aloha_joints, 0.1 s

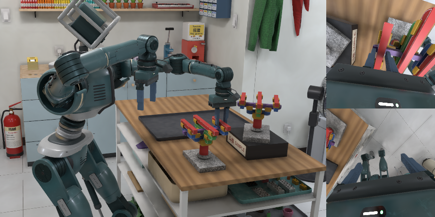R joints 128 45 -99 110 -59 98 -115, 378 -175 1143, 0 0 -100, 0 -100 0, 110. L joints 95 27 -94 65 95 -91 -15, 584 185 981, 0 0 -100, -79 -61 0, 27. Torso joints 383. Base. Camera 885 -1493 1551, -31 91 -29, 95 33 2
[1.665, 0.473, -1.639, 1.132, 1.659, -1.581, -0.262, 0.25, 2.235, 0.787, -1.736, 1.915, -1.028, 1.708, -2.015, 1.00, 0.383, 0.000, 0.000, 0.000]

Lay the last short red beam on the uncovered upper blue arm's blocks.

[1.673, 0.473, -1.635, 1.131, 1.662, -1.591, -0.262, 0.25, 2.235, 0.788, -1.735, 1.915, -1.028, 1.708, -2.015, 1.00, 0.383, 0.000, 0.000, 0.000]
